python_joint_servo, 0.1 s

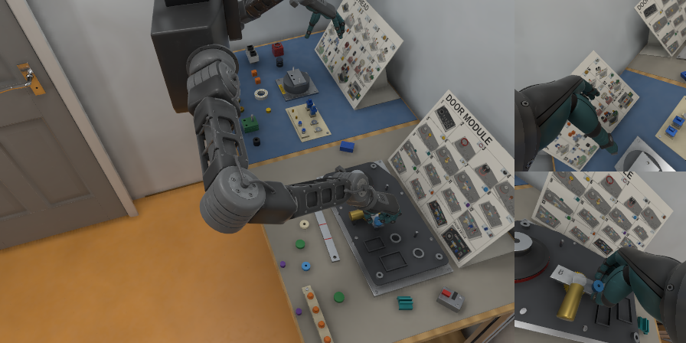R joints 25 92 -59 118 39 -31 55, 438 -425 90, 1 0 -100, 100 4 1, 29, tips 15 25 124, 24 68 126, 6 69 125, -10 40 66. L joints 6 42 -2 142 41 -96 25, 417 252 254, 0 -1 -100, -98 20 0, 96, tips 15 12 123, 21 -106 124, 4 -106 125, -13 -107 122. Torso joints 465. Base. Camera 109 -1035 1097, 1 64 -77, 99 -10 -8
right.servo_j([0.443, 1.603, -1.034, 2.061, 0.679, -0.535, 0.963])
right.gripper.move(0.029)
right.move_thumb(0.015, 0.025, 0.124)
right.move_index(0.024, 0.068, 0.126)
right.move_middle(0.006, 0.069, 0.125)
right.move_ring(-0.010, 0.040, 0.066)
left.servo_j([0.100, 0.739, -0.029, 2.472, 0.712, -1.669, 0.440])
left.gripper.move(0.096)
left.move_thumb(0.015, 0.012, 0.123)
left.move_index(0.021, -0.106, 0.124)
left.move_middle(0.004, -0.106, 0.125)
left.move_ring(-0.013, -0.107, 0.122)
torso.move(0.465)
base.move(0.000, 0.000, 0.000)

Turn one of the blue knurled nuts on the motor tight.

right.servo_j([0.424, 1.613, -1.010, 2.001, 0.985, -0.405, 0.525])
right.move_index(0.024, 0.069, 0.126)
right.move_ring(-0.010, 0.040, 0.065)
left.servo_j([0.100, 0.740, -0.029, 2.472, 0.711, -1.670, 0.440])
